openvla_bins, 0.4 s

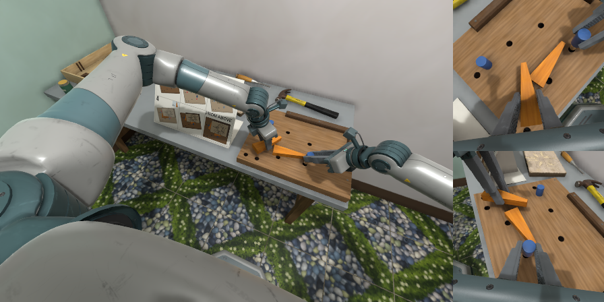R 326 22 719, -35 2 93, 83 -45 32, 27. L 163 -32 767, 30 43 85, 45 72 -53, 35. Base. Camera 685, 0 -59 -81

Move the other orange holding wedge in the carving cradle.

128 128 128 128 128 128 0 121 147 116 128 85 70 52 128 128 128
